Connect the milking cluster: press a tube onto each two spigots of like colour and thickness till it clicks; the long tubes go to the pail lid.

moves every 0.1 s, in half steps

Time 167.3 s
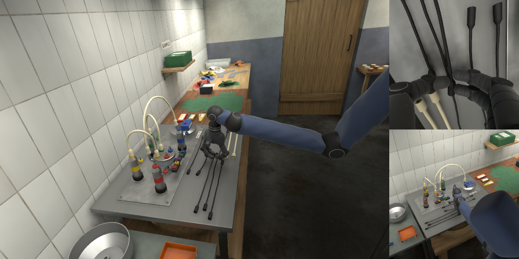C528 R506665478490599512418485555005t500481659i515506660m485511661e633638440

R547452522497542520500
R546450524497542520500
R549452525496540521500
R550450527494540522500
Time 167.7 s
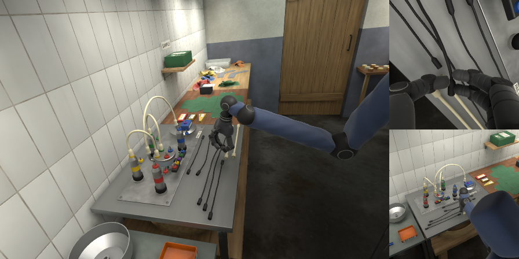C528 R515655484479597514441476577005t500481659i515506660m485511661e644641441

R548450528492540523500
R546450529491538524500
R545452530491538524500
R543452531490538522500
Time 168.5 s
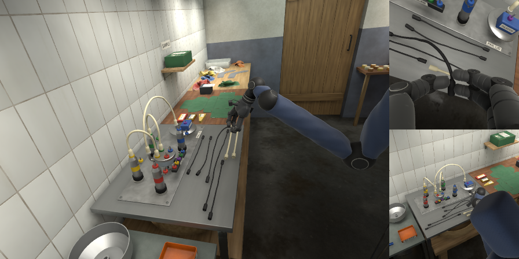C528 R532635498454587518501480598005t500481659i515506660m485511661e652646428

R521444541505536525500
R507446540512534525500
R489452534519532526500
R472464523523528524500
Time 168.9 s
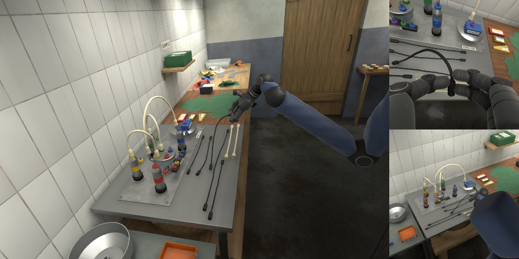C528 R533624507446576537530476593005t500481659i515506660m485511661e660646435

R454472512523526524500e537480597
R439484502521522525500e496484553
R430494489519520526500e458500483
R420502472517520525500
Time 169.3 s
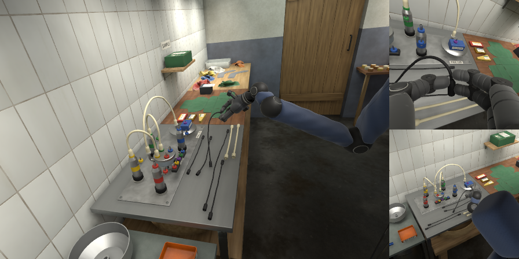C528 R521621510442559556550471582005t500481659i515506660m485511661e662642450

R416508462513520527500
R415514461509518527500
R413520457505516525500e440504431
R411522452500516525500e432496437
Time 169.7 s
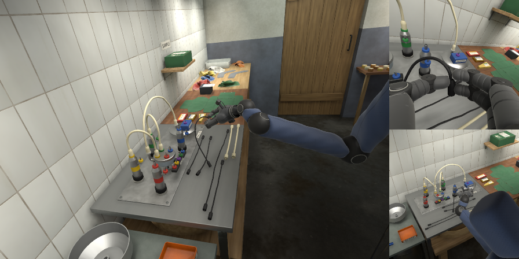C528 R502624503441544568565476572005t500481659i515506660m485511661e649644436

R409524448499516526500e429492437
R409528441496514525500e430490434
R409530437495510524500e432488437
R411532436496506521500e439486445
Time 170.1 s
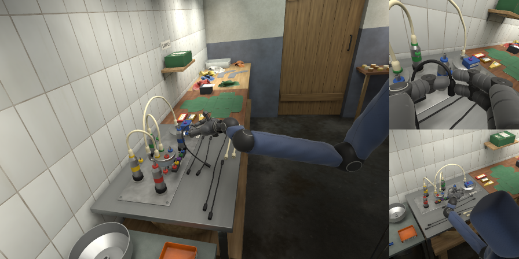C528 R483630492442535574576490564005t500481659i515506660m485511661e635642422

R413534437497500520500e449486455
R423534442503494521500e472492475
R437534451507490521500e491496492
R455526466512486521500
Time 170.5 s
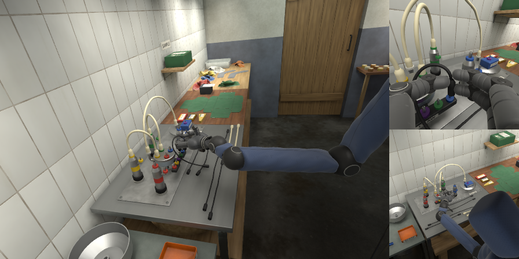C528 R467638481437525574576500565005t500481659i515506660m485511661e628640416

R470518480514484517500
R486514492514486513500
R494508494513490511500
hold
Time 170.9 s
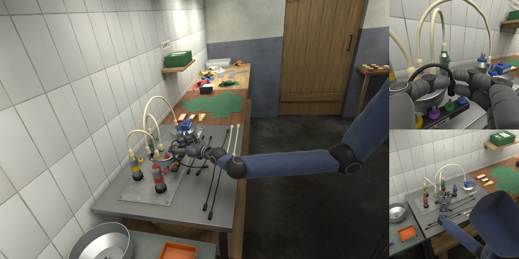C528 R462641478429510570571501571005t500481659i515506660m485511661e632641420

R501496497502496503500
R501496497
hold
hold
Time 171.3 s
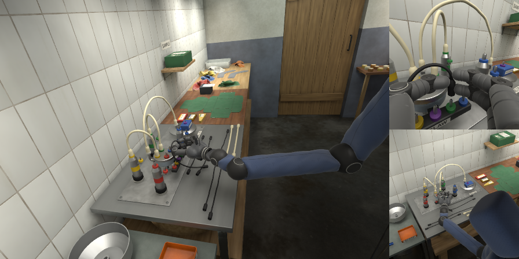C528 R462641478428509569569501572005t500481659i515506660m485511661e633641421

hold
hold
hold
hold
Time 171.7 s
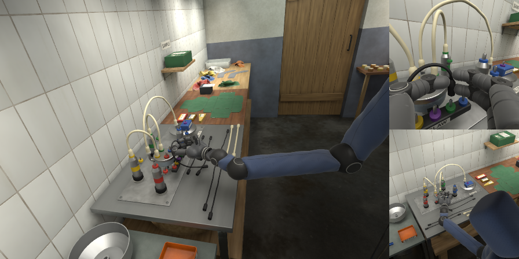C528 R462641478428509569569501572005t500481659i515506660m485511661e633641421

hold
R503500498499500498500
R505502497
R506504494
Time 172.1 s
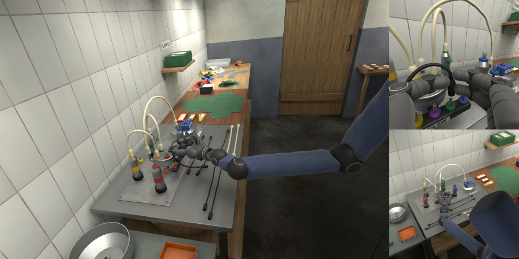C528 R462642478428510569569501572005t500481659i515506660m485511661e633641421

R504504495
R503504498
R502506499
R502506499
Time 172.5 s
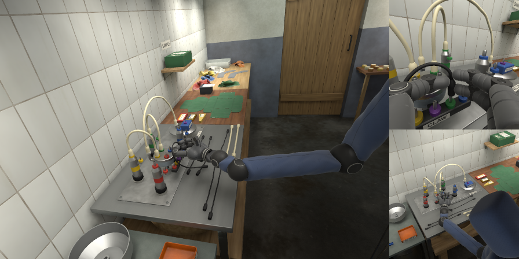C528 R462643478428510569569501572005t500481659i515506660m485511661e634641421

R503506498
R503506498499498498500
R503508498
R502508499
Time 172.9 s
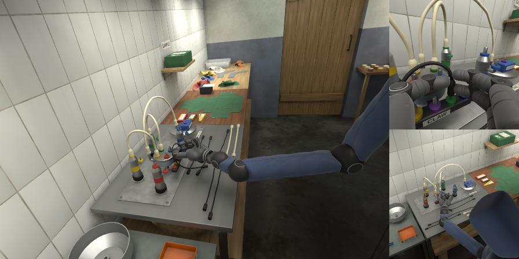C528 R462646477428511568569501573005t500481659i515506660m485510661e634642421

R502512499
R502514499
R502516499502500499500
R502512499
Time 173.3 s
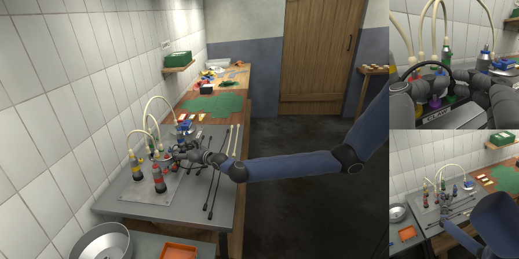C528 R462647477428510568569501573005t500481659i515506660m485510661e634642420

R503516498
R503518498
R503522501e497500506
R503520501e497500506
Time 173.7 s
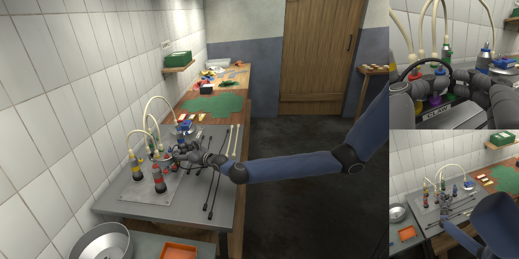C528 R463650477428510568569501573005t500481658i515506661m485510661e634642420

R503516501e495498503
R503518501e496498500
R503522501t500506498i500495497m500495498e496500500
R503524501e497500499
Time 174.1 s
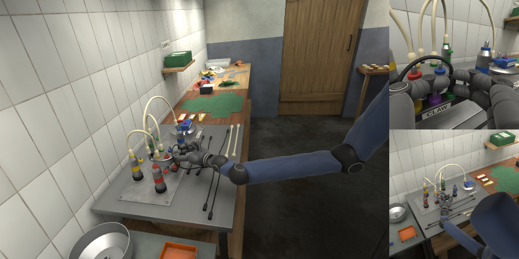C528 R462650477428510568569501573005t500481658i515507661m485510660e634641421

R502528499e497500499
R502532499t500507497i500493496m500494497e498500501
R503534501
R500500500500500500500t500508497i500492496m500493497
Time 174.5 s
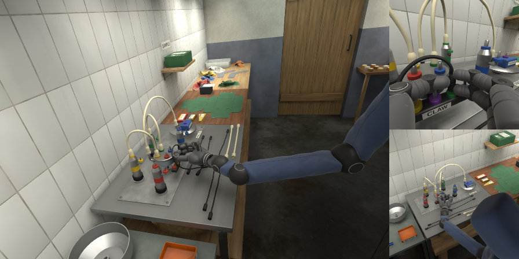C528 R462650477427510568569503573005t500481658i515507661m485510660e633641421

R502498499502500499500
Rt500509496i500492495m500492496
R502500499
Rt500510496i500491495m500491496
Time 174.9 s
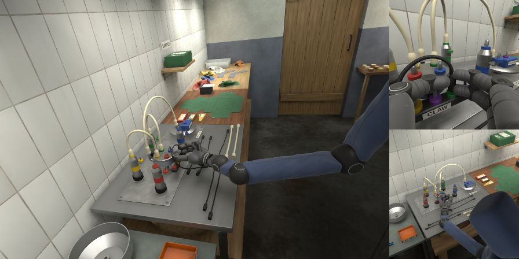C528 R462650477427510568569502573005t500481658i515507661m485510661e634642420

hold
R502500499503500498500t500511495i500490494m500490495
R502496499
R503492501
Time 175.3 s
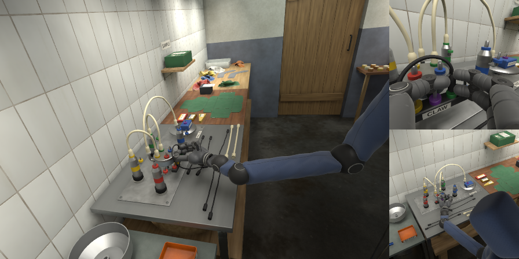C528 R462650477428510568569501573005t500481659i515507661m485510661e634642420

R503490501t500512494i500489493m500489494
hold
R502492499t500513493i500488493m500489494
hold
Rt500514492m500488493
Rt500512494i500491494m500491495
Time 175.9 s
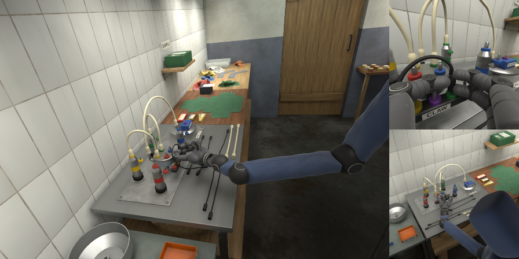C528 R463649477428510568569501573005t500481659i515507661m485510661e635642421

Rt500505497i500501497m500500497
Rt500499500i500511499m500509499
Rt500497500i500512499m500510500
Rt500496501i500511500m500510501
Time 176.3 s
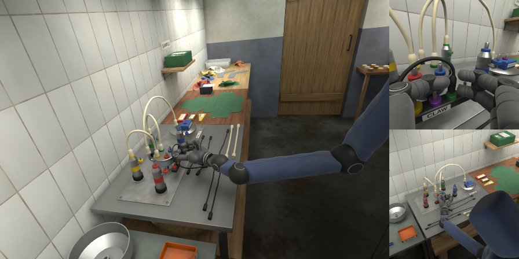C528 R462649477428510568569501573015t500480658i515517660m485518660e635642421

Ri500505500m500505500
Rt500498500m500501500
hold
R500494500t500499500
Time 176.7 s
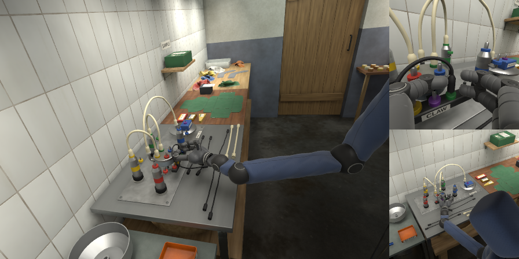C528 R462649477428510568569501573020t500477658i515520660m485520660e635642421

R498488501t500501500
R497484502
R497484502
R498488501
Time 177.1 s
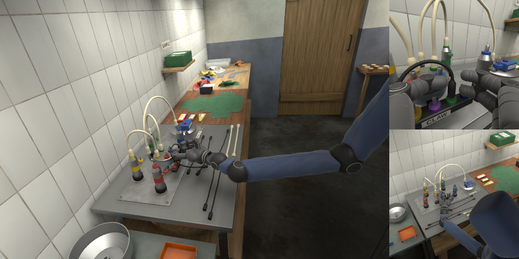C528 R461647478428510568569501573019t500478658i515520660m485520660e633641421

hold
Rt500502500i500498500m500498500
Rt500505500i500495500m500495500
Rm500495500
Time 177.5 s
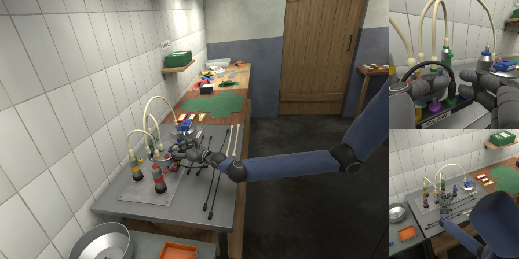C528 R461647478428510568569501573014t500481659i515517660m485517660e633641421

Rt500499500i500495500m500495500
Rt500497500i500495500m500495500
Ri500495500m500499500
Ri500495500m500501500
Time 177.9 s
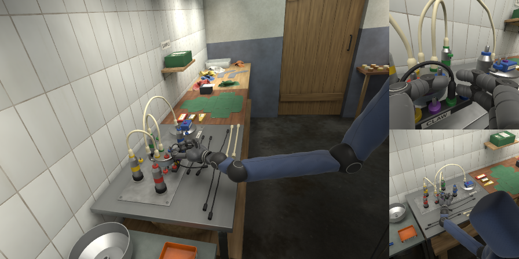C528 R461647478428510568569501573012t500479659i515512660m485514660e633641421

Ri500495500
Ri500495500
Ri500495500
Ri500495500
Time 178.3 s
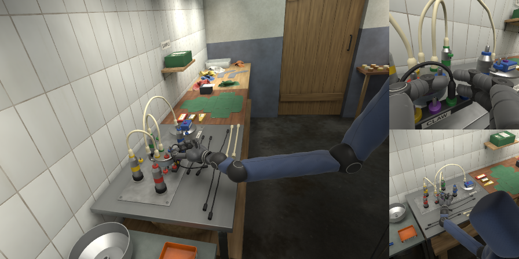C528 R461647478428510568569501573010t500479659i515507660m485515660e633641421

Rt500507498i500497498m500495498
Rt500514494i500493495m500490495
hold
Ri500493496
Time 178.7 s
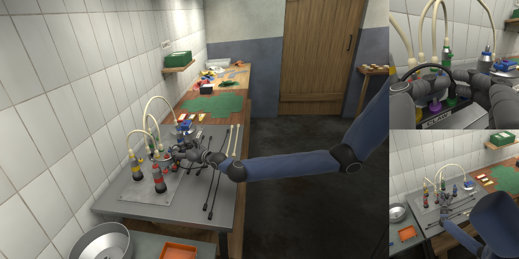C528 R461647478428510568569501573004t500482658i515505659m485513659e633641421

hold
hold
Rt500512494i500491495m500490496
Rt500514492i500489494m500489495
Rt500517491i500488493m500487494
